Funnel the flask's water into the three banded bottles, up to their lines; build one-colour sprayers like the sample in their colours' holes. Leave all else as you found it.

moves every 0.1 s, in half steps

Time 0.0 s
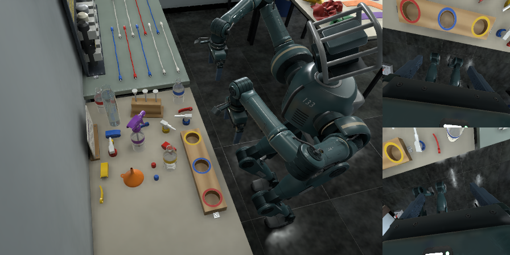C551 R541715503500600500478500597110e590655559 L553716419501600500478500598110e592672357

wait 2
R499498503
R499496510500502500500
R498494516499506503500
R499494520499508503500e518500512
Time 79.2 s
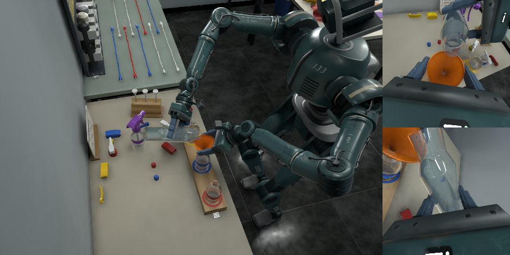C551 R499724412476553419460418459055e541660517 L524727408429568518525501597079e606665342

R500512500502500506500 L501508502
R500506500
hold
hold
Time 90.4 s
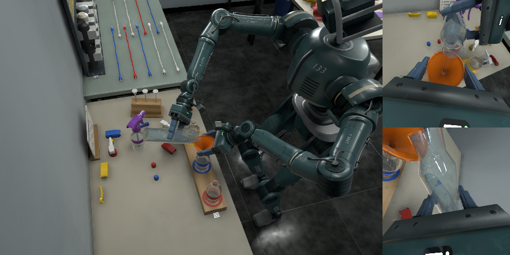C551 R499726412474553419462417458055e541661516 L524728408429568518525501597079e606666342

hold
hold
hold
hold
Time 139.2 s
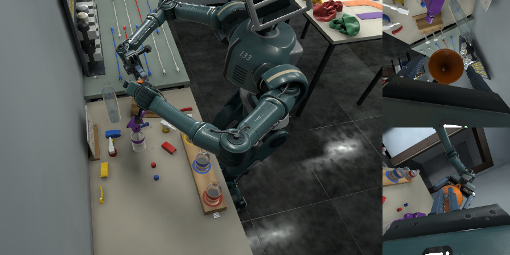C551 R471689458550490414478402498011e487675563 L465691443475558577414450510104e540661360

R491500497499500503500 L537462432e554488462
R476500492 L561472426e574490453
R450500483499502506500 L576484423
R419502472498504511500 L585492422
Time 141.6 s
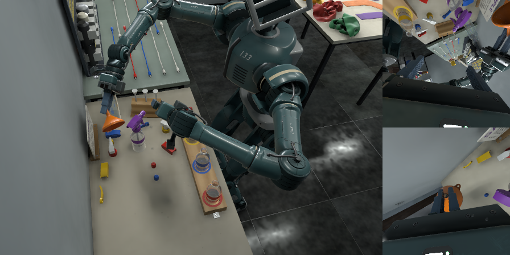C551 R438695415479562424504578563011e481652526 L494685415475558577414450510104e575662344

R491504468545460578500
R493508468546460573500
R498518468547462563500e522474432
R506532469543466553500
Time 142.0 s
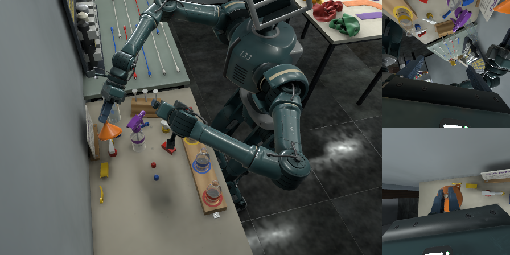C551 R437698408465570438450542576011e484646512 L494684415475558577414450510104e575661344

R514552471536472543500
R523572473528478532500
R530588473522484522500
R537604473514488514500e508544454
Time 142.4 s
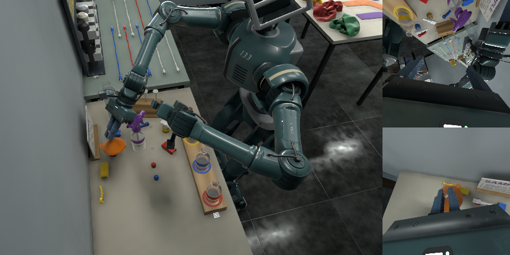C551 R442712403458573446433516573011e488647500 L494685415475558577414450510104e575661344

R543614474511492509500e500570464
R544618476510494508500e499588469
R542614477508494509500e503596472
R542612477508494509500e512594471 Le502500499
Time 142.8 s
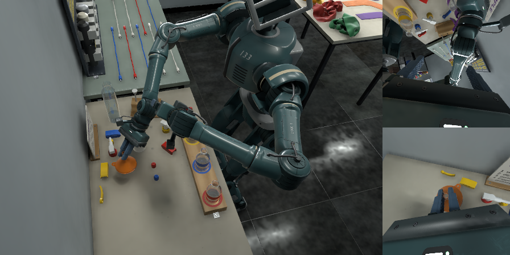C551 R452739397456574449428505569011e489665493 L494685415475558577414450510104e575661344

R534592479507494507500e517584474
R523564487505496504500e515556483
R511534495504498502500e510528493
hold
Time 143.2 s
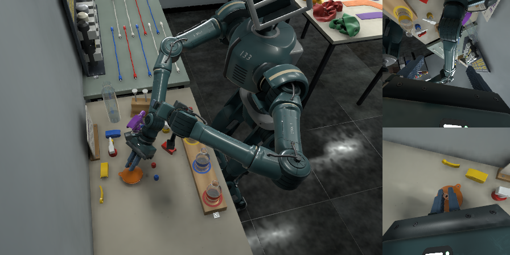C551 R456751394455574450426500567011e492677489 L494685415475558577414450510104e575661344

R502502499
hold
hold
hold
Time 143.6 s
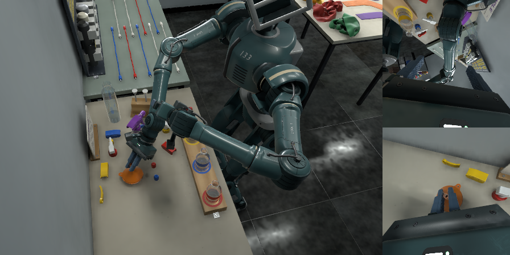C551 R456751394455574451426500567011e492678488 L494684415475558577414450510104e575661344

R500508500
R498520501498500501500
R499528503e502532503
R499530503e504536502
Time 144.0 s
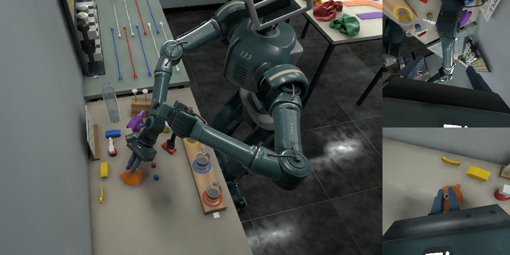C551 R456755394455574450426500567011e492681489 L494685415475558577414450510104e575661344

R498524501e506528501
R500514500
hold
hold
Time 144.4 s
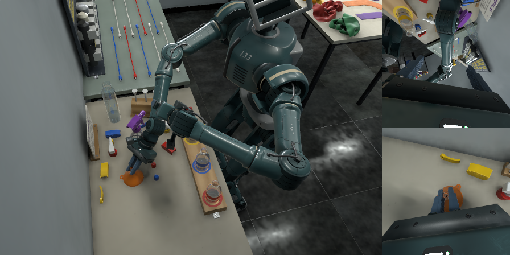C551 R456758394455574450426500567011e493685489 L494684415475558577414450510104e575661344

R500502500
hold
R500502500500500500526
hold
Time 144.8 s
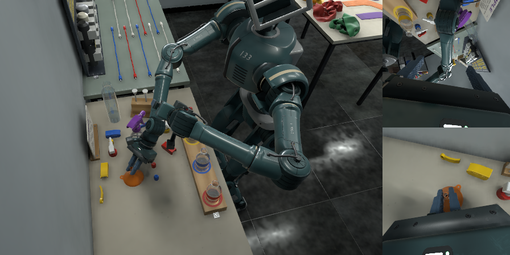C551 R456758394455574450426500567018e493685489 L494685415475558577414450510104e575661344

hold
hold
hold
hold
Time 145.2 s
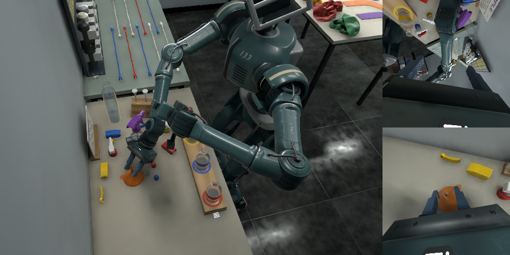C551 R456758394455574450426500567037e493685489 L494684415475558577414450510104e575661344

R500496500
R505480504
R512460511
R528438524499504496500
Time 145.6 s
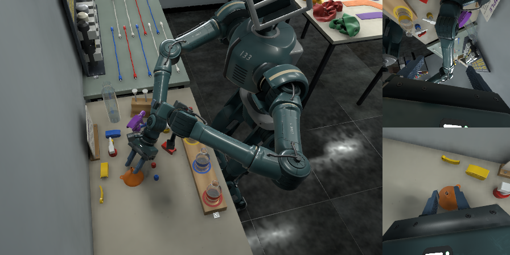C551 R458752396455574450426500568037e491682491 L494685415475558577414450510104e575661344

R547422534503506491500
R568418544506508487500
R583424553507512481500
R580436567510516479500
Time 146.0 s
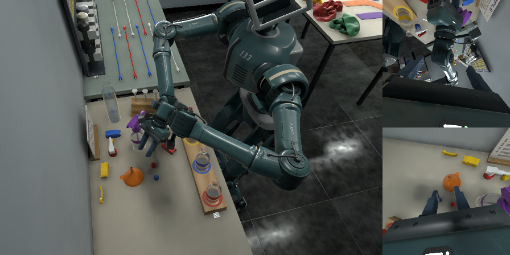C551 R473736407460580456432505573037e485668500 L494684415475558577414450510104e575661344

R568448577512516478500
R549464592510516479500
R533476608510516479500
R519490622510516479500
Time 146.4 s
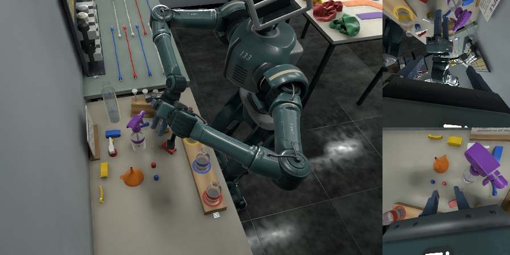C551 R482728428467588467442509581037e481659513 L494685415475558577414450510104e575661344

R510500630511516481500
R505504636514516481500
R503504638514518481500
R501504634514518481500e512488608
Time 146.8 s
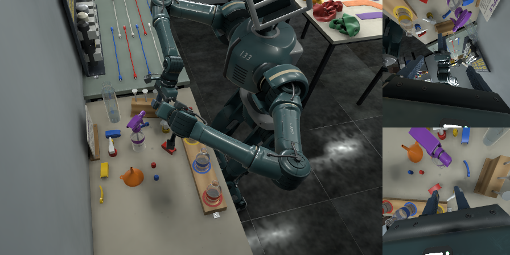C551 R483728456476594478453508588037e480656536 L494685415475558577414450510104e575661344

R493504630514518481500e519490605
R473504619514518481500e524496597
R450504605513518484500e526498582
R426504590513518484500
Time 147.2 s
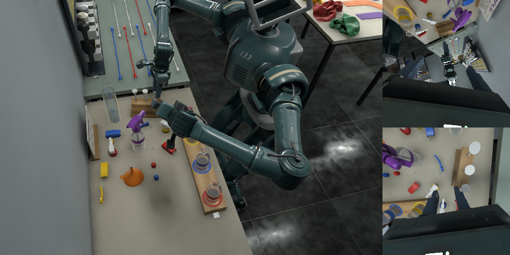C551 R475729480485598490466505594037e485655557 L494685415475558577414450510104e575661344

R414502572513516487500
R431502551511512491500
R455502533507508493500
R477500516
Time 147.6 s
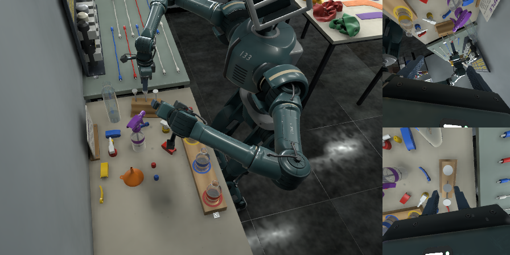C551 R462729490492600497473501596037e487656562 L494684415475558577414450510104e575661344

hold
R500500500501500502500
R502500499
hold
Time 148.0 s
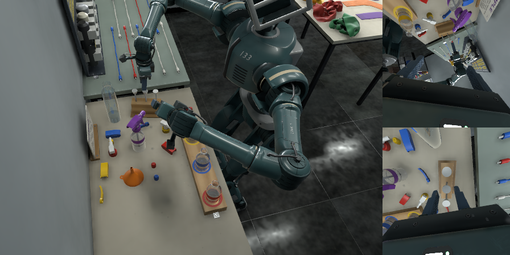C551 R461729490491600497473500596037e486656562 L494684415475558577414450510104e575661344

hold
hold
R504512499
R507524500
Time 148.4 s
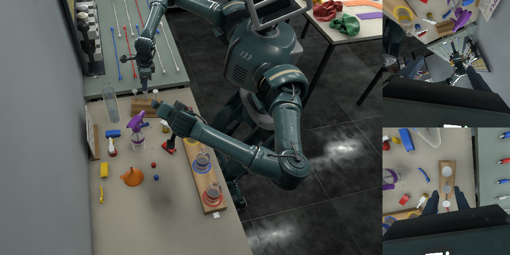C551 R462731490491600498473500596037e486656561 L494684415475558577414450510104e575661344

R507534500
R503536501
R500530500
R500520500
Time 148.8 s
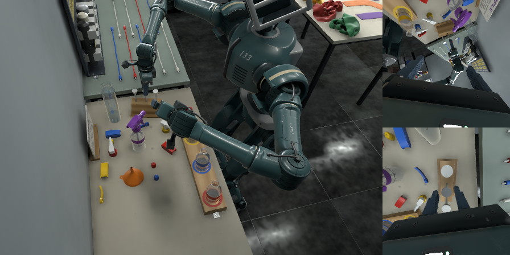C551 R463737490491600497473500596037e486660561 L494685415475558577414450510104e575661344

hold
R500502500
hold
R500500500502500499500
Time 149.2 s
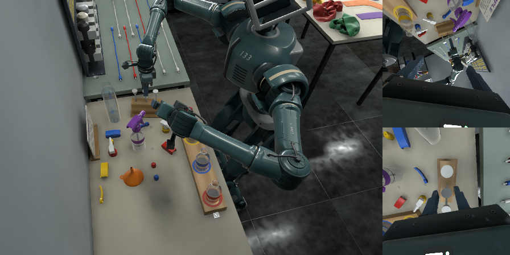C551 R463738490491600497473500596037e485660561 L494684415475558577414450510104e575661344

hold
hold
R500500500500500500483
hold
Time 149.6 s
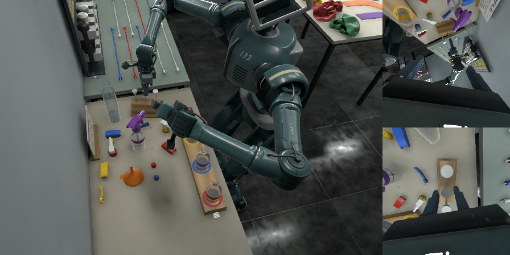C551 R463738490492600498473500596031e485660560 L494684415475558577414450510104e575661344

hold
hold
hold
hold
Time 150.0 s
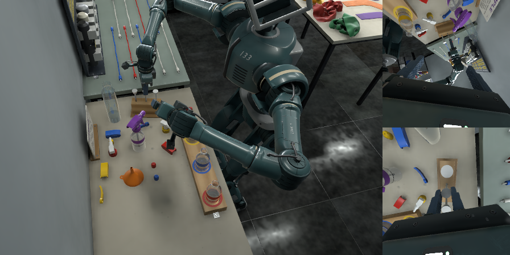C551 R463738490492600498473500596023e485660560 L494685415475558577414450510104e575661344

R500500500500500500497
hold
hold
hold
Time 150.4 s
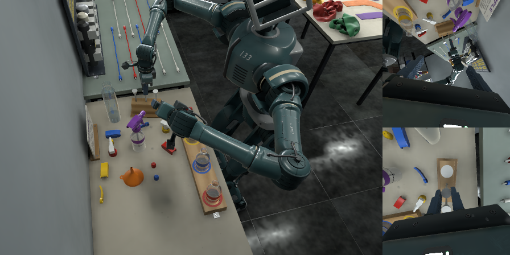C551 R463738490492600498473500596023e485660560 L494685415475558577414450510104e575661344

hold
R500486500500500500496
R500468500
R500442500
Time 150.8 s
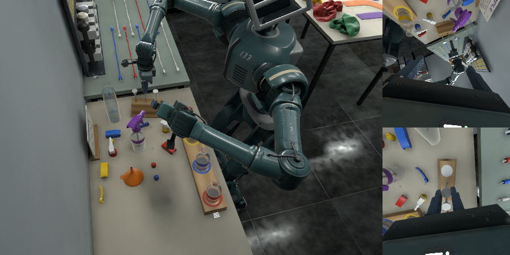C551 R463734490492600498473500596022e486659561 L494685415475558577414450510104e575661344

R501420497e510460508
R503408493500498500500e511456505
R511410483499492498500e508460497
R530428456499476498500e498466475
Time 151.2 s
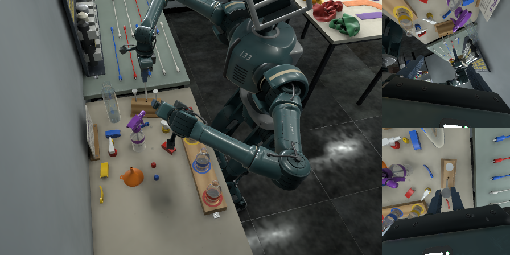C551 R464715487492600497469500595022e488650562 L494684415475558577414450510104e575661344

R550448428502460499500
R568462411502450499500
R579470406501446497500
R589474410499446498500
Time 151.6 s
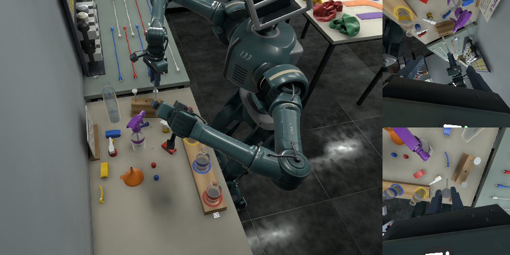C551 R477708471494600496440500580022e485645548 L494685415475558577414450510104e575661344

R594474413500446500500e493476421
R600476419500446500500e499474419
R605476423497446499500e503478418
R609480432497446499500
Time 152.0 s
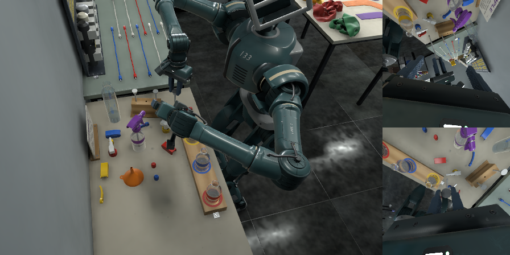C551 R499702454496600494414500550022e484640531 L494685415475558577414450510104e575661344

R604482443497450499500
R580488458498460501500
R554492473500474500500
R527496487499486498500
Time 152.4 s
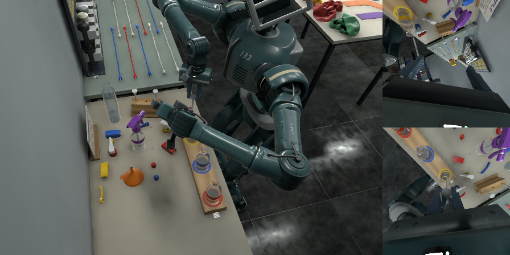C551 R517699444498600492402499521022e486638517 L494684415475558577414450510104e575661344

R508498497499496498500
hold
hold
hold
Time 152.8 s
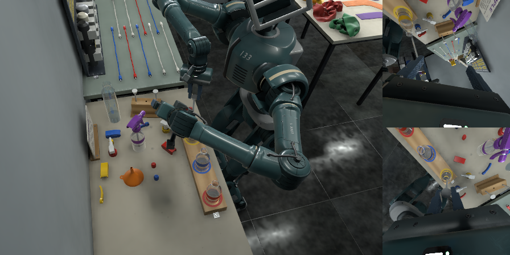C551 R518699444498600491402500521022e486639517 L494684415475558577414450510104e575661344

R504506499
R508512502502500499500
R508518502
R503520501
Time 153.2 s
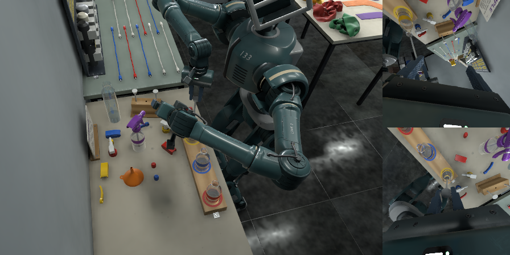C551 R519701445499600492402500520022e486639516 L494684415475558577414450510104e575661344

R500530500
R500542500
R500560500e493522493
R500574500e492528488
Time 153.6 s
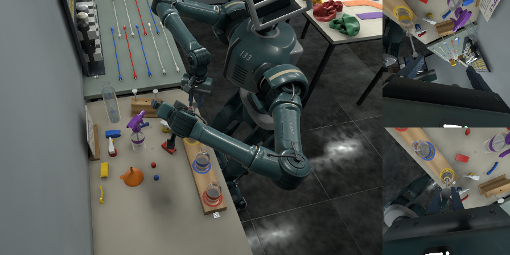C551 R519713445499600492402501521022e485643515 L494684415475558577414450510104e575661344

R500580500e491536487
R500578500e493538486
R498572501
R498562501
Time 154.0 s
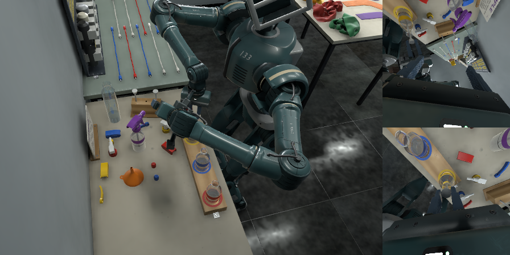C551 R519729445499600492402501521022e483651512 L494685415475558577414450510104e575661344

R500548500
R500534500
R500520500
R498512501
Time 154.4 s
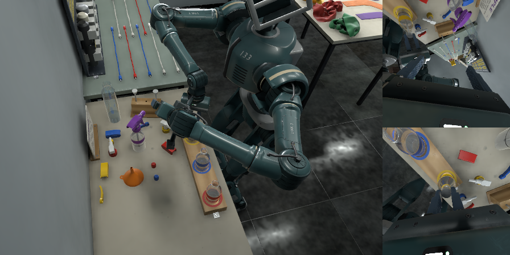C551 R519735445499600492402501521022e483656510 L494684415475558577414450510104e575661344

hold
hold
hold
R500506500500500500515 L500500500500500500496
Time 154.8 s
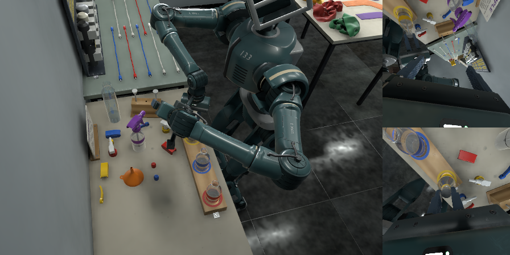C551 R519735445499600492402501521022e483656510 L494684415475558577414450510104e575661344

hold
hold
hold
R498506501
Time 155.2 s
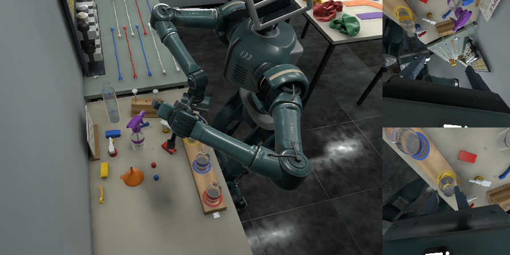C551 R519735445499600492402500521037e483656510 L494684415475558577414450510100e576661344

L498500501500500500496
hold
L500500500500500500496
hold
